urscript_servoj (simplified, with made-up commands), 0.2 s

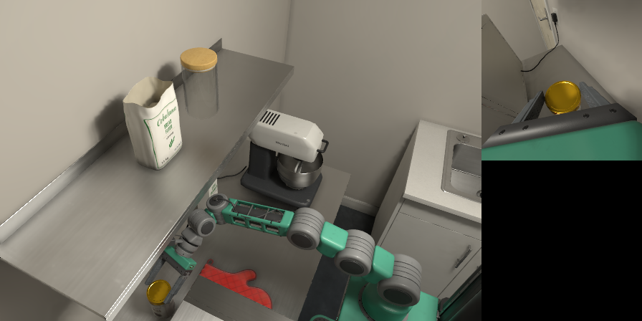R joints -3 69 -5 43 -61 29 161, 739 307 138, 21 78 -59, 97 -26 0, 83. Torso joints 576. Camera 273 683 1265, 31 -65 -70, -90 -44 1
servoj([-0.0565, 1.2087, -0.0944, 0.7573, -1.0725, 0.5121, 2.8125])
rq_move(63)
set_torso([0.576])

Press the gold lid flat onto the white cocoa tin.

servoj([-0.0564, 1.2004, -0.0844, 0.7737, -1.0640, 0.5030, 2.7948])
rq_move(115)
